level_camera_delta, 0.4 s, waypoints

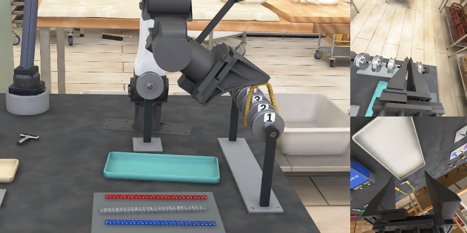R -697 374 1016, 25 91 -34, 94 -31 -13, 75. L 161 275 955, 83 55 8, 9 1 -100, 6. Camera 489, 2 35 94, 100 -4 0

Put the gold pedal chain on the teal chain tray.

L472438514498506500495
